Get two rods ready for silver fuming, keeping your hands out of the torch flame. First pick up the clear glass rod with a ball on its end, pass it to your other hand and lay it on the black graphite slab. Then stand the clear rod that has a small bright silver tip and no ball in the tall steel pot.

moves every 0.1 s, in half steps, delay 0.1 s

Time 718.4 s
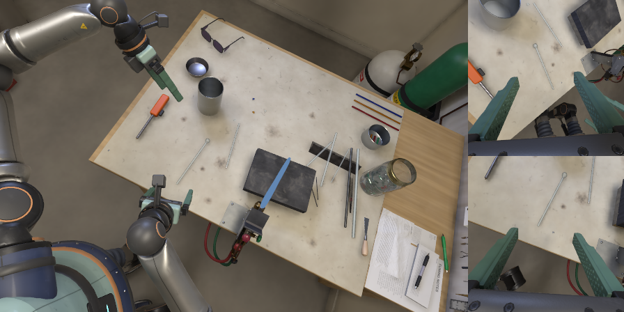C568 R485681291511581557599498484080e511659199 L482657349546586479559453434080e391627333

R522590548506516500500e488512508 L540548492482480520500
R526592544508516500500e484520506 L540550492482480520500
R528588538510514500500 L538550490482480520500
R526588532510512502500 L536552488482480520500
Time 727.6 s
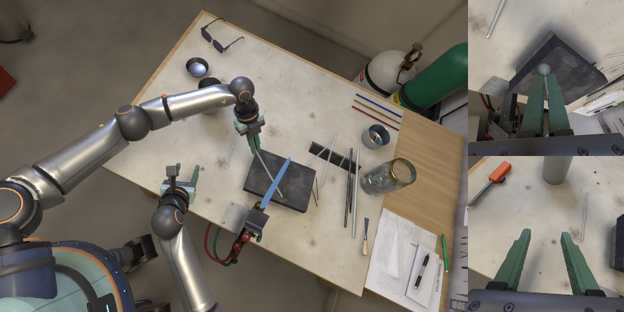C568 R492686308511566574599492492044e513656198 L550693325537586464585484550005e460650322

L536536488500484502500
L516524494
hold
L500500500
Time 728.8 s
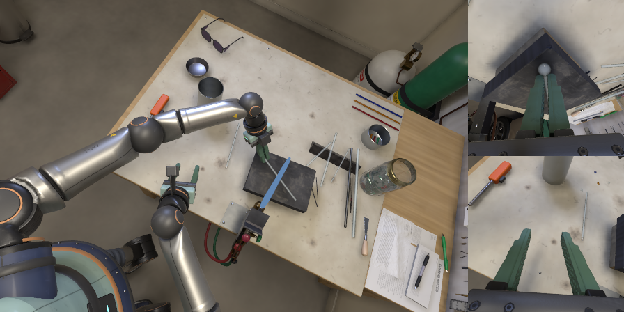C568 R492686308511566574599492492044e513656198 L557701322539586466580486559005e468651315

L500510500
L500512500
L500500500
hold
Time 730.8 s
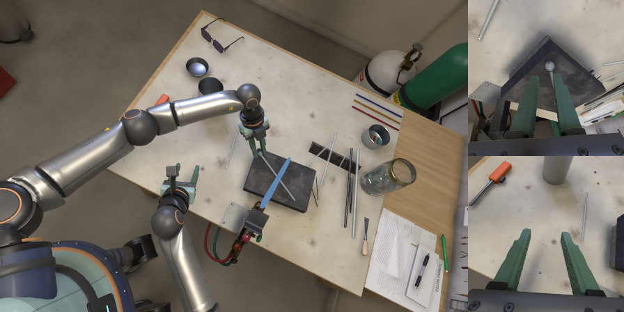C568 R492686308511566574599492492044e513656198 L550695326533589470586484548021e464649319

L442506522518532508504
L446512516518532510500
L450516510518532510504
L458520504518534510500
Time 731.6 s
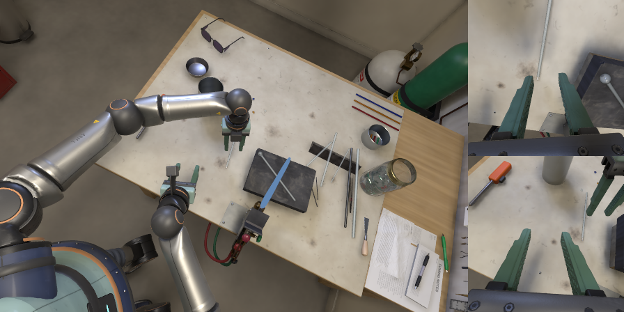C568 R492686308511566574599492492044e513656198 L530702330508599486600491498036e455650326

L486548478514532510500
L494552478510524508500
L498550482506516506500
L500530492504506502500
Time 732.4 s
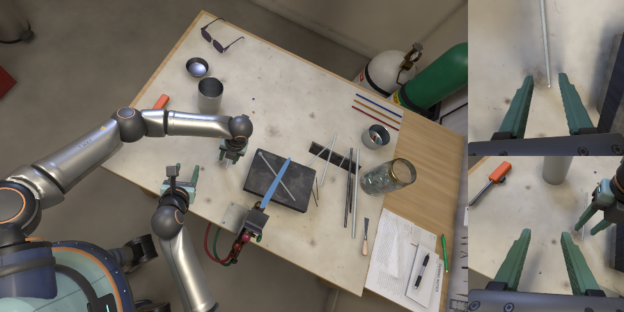C568 R492686308511566574599492492044e513656198 L527715325499600496597500475036e456655323

L502504502
L504508504498502500500
L504510504
L502510502500502500500
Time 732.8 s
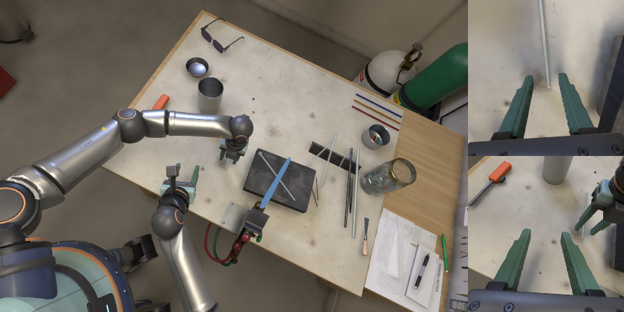C568 R492686308511566574599492492044e513656198 L528717325499600495597500475036e457655323

L502510500
L500510500
L500510500
L500512500
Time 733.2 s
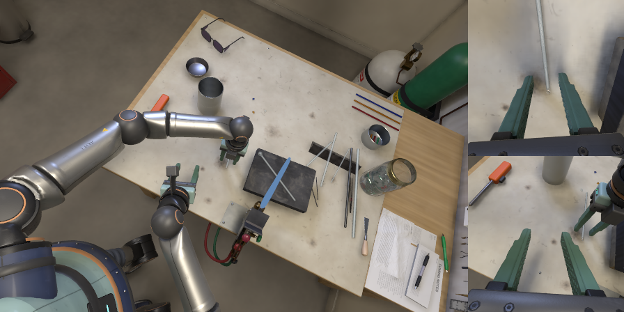C568 R492686308511566574599492492044e513656198 L528719326499600495597500474036e458655322

L500512500
L500510500
L500500500
hold
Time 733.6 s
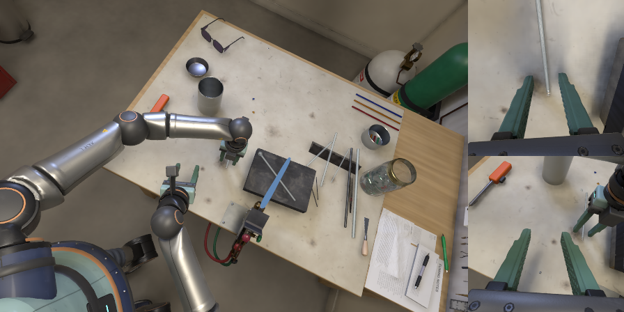C568 R492686308511566574599492492044e513656198 L528720326499600496597500474036e458656322

hold
hold
hold
hold
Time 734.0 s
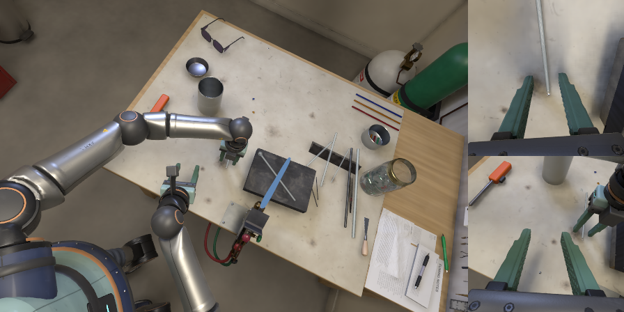C568 R492686308511566574599492492044e513656198 L528720326499600496597500474036e457656322

L500500500500500500464
hold
hold
hold
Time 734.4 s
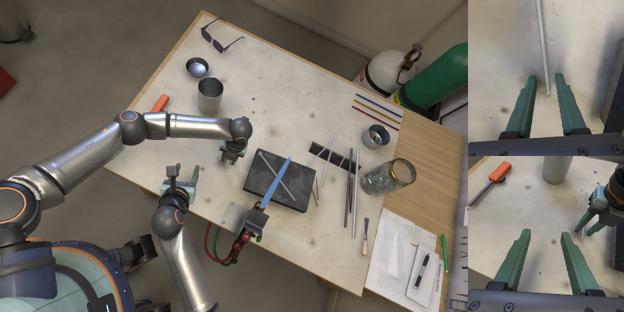C568 R492686308511566574599492492044e513656198 L528720326499600496597500474022e457656322

hold
hold
hold
hold
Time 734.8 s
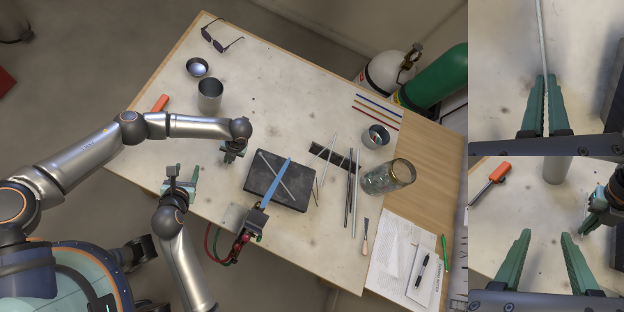C568 R492686308511566574599492492044e513656198 L528720326499600496597500474005e457656322

hold
hold
L504474504496496496500
L508446506492492494500
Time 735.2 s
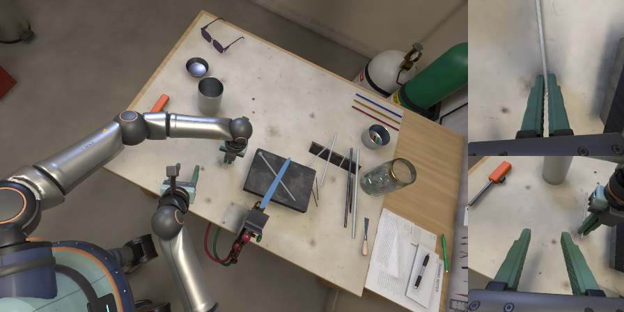C568 R492686308511566574599492492044e513656198 L528720326499600495597500474005e457656322

L514424512488486490500
L516418516482480486500
L516416520478476482500
L514424522478476482500
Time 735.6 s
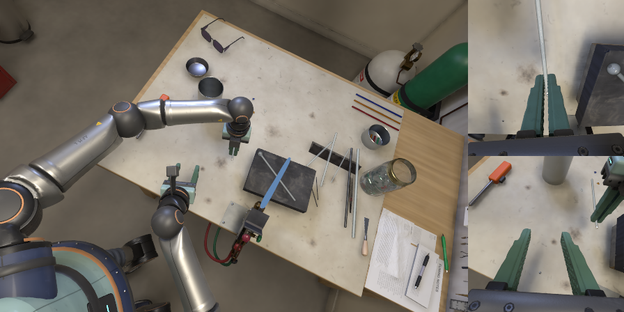C568 R492686308511566574599492492044e513656198 L531703329509598485598489487005e456651325

L514430522478478482500
L512434522478478482500
L510434522478476482500
L508436524478476484500
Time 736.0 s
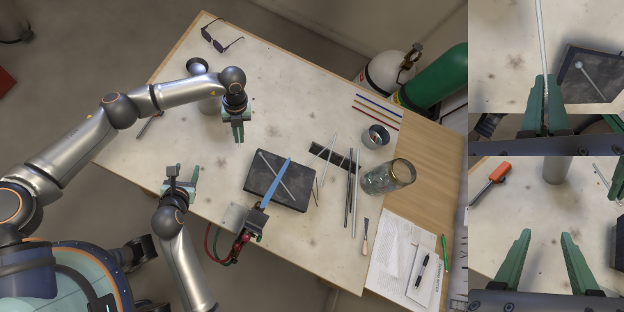C568 R492686308511566574599492492044e513656198 L534688333526592472597475507005e452647328

L506440526478478484500
L504444528478478484500
L502444528478478482500
L500444528478478482500
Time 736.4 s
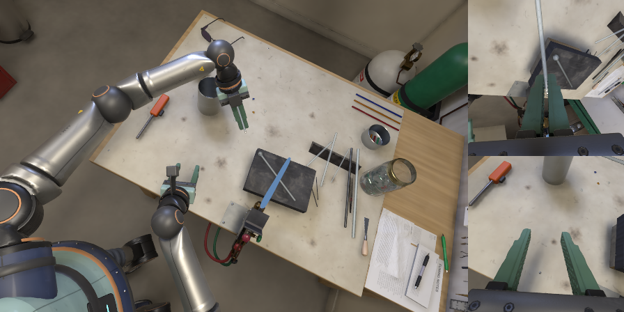C568 R492686308511566574599492492044e513656198 L535674339543582463590466528005e448644331

L498446530478478484500
L496446534476478484500
L492448534476480484500
L490452536476480484500
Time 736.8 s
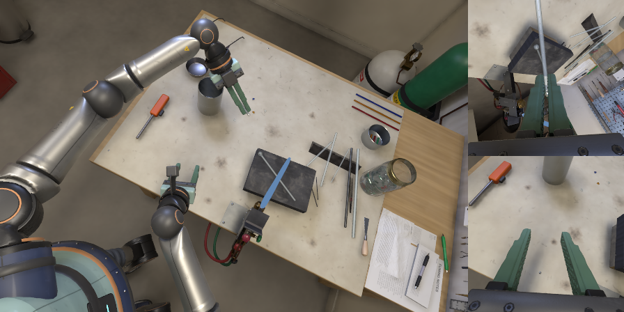C568 R492686308511566574599492492044e513656198 L534662346559569458579462548005e443643333

L486454538476478484500
L484456538476478486500
L478458542474480486500
L474460544474480486500
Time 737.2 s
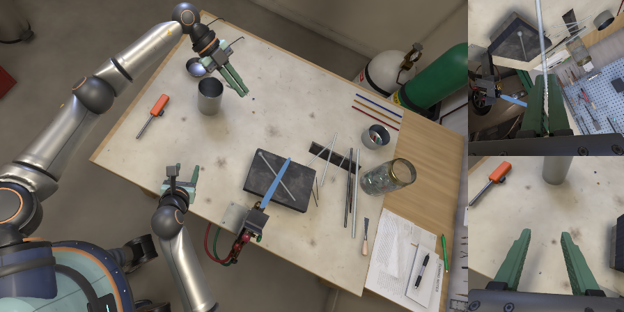C568 R492686308511566574599492492044e513656198 L531652354572554457566465566005e438643335

L470466546474478486500
L466470548474478488500
L458476552474480488500
L452484552474480490500
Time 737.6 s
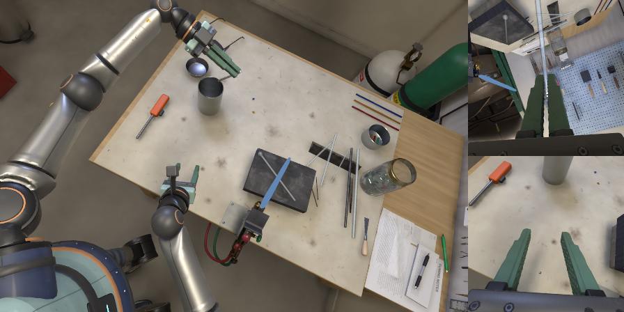C568 R492686308511566574599492492044e513656198 L523645365584538460551474582005e431644336

L456494546478484492500
L464504534484488496500
L480506516492494498500
L494502504
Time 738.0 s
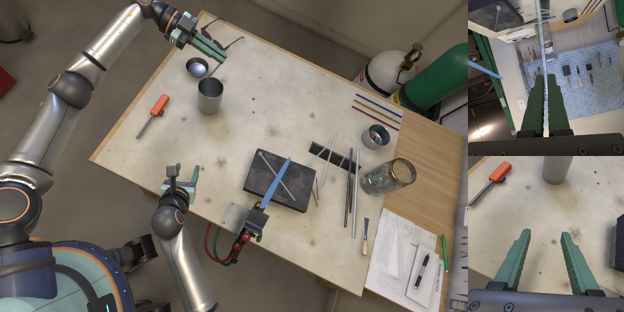C568 R492686308511566574599492492044e513656198 L515644374589528465541485590005e424645337

hold
hold
L500522500
L500546500
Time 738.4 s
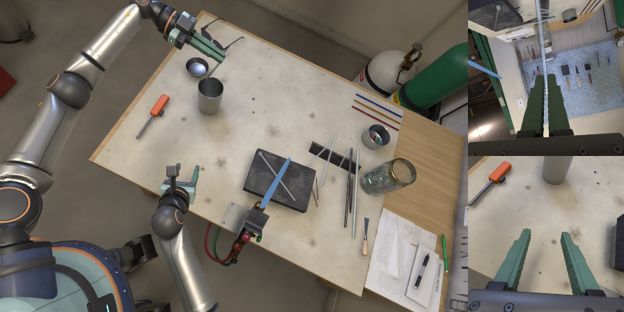C568 R492686308511566574599492492044e513656198 L514645374589528465540485590005e423645337

L500570500500500502500
L500584500
L500592498
L498592500
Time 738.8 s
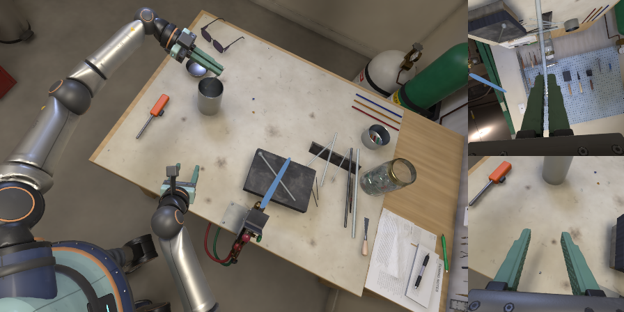C568 R492686308511566574599492492044e513656198 L515661374589528465541485590005e422650336

L498580500
L500568498
L500548498
L500532500
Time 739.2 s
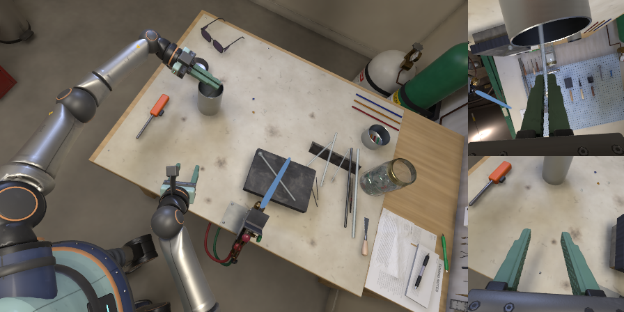C568 R492686308511566574599492492044e513656198 L515677374589528465541485590005e423656334

L500518500
L500510500502500500518
hold
L500500500500500500500
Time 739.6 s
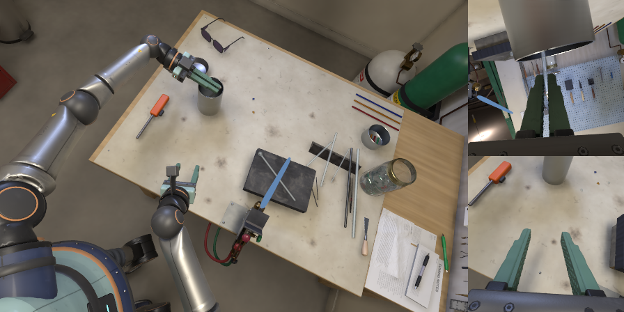C568 R492686308511566574599492492044e513656198 L514681374589528465540484590010e424658334

L500500500
hold
hold
L482490508
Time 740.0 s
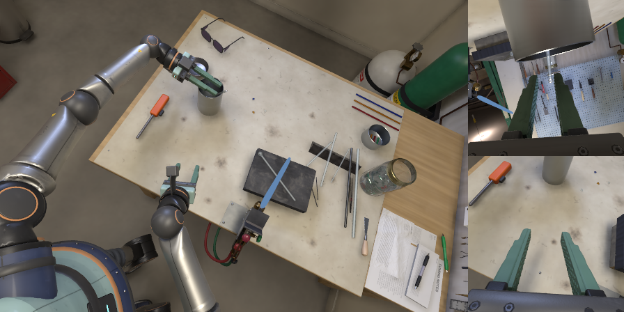C568 R492686308511566574599492492044e513656198 L514680374589528465540484590023e424658334

L464478514
L446466520
L436460522500500500528
L432458524
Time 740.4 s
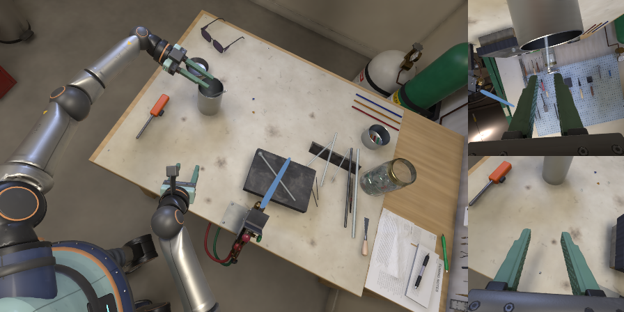C568 R492686308511566574599492492044e513656198 L506675377589528465540484590023e420656335

L434460522500500500538
L446468518
L460476514
L480486508
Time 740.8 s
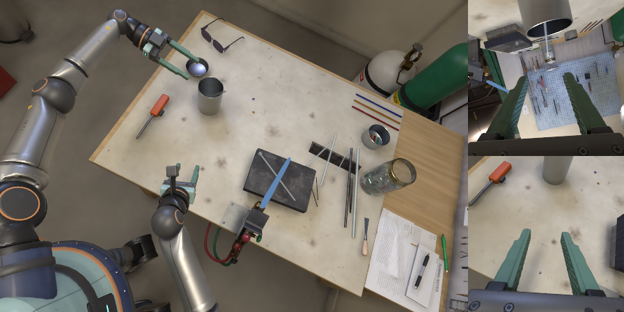C568 R492686308511566574599492492044e513656198 L493667381589529465540484590058e413650336

hold
hold
L500502500
hold
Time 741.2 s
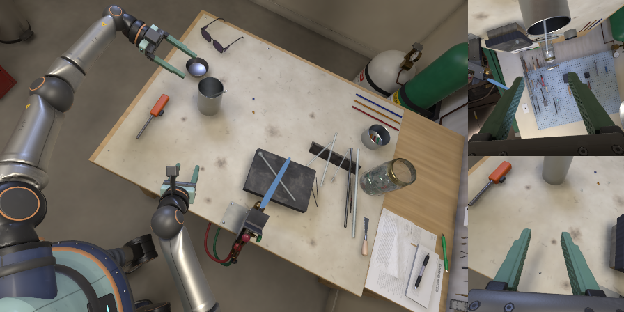C568 R492686308511566574599492492044e513656198 L491666382589529465540484590064e412649336

hold
hold
hold
hold
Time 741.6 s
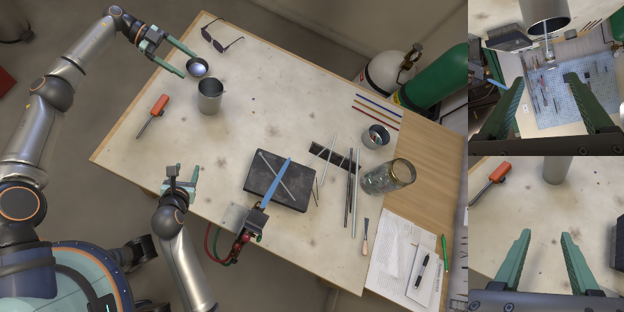C568 R492686308511566574599492492044e513656198 L491666382589529465540484590064e412649336

hold
hold
hold
hold
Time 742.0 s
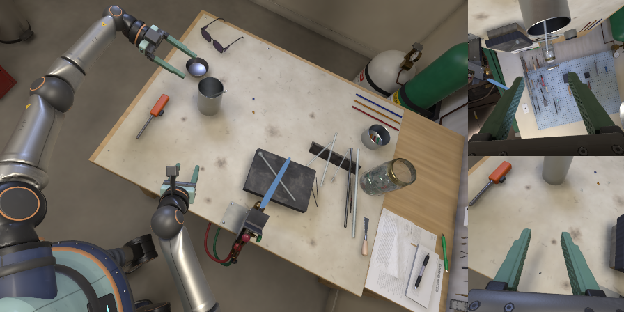C568 R492686308511566574599492492044e513656198 L491666382589529465540484590064e412649336

hold
hold
hold
hold
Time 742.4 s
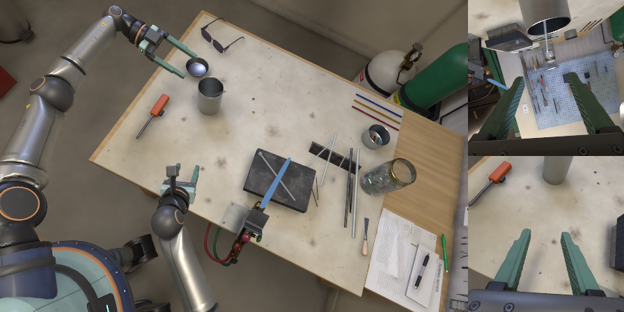C568 R492686308511566574599492492044e513656198 L491666382589529465540484590064e412649336

hold
hold
hold
hold
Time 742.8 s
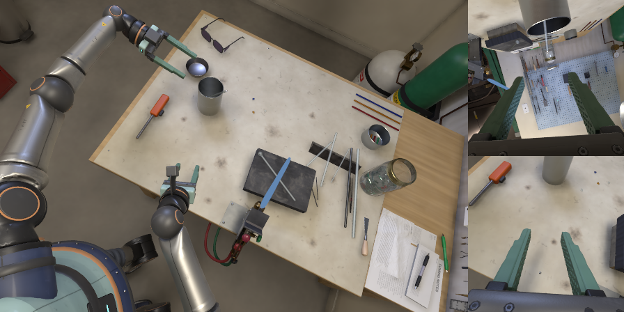C568 R492686308511566574599492492044e513656198 L491666382589529465540484590064e412649336

done
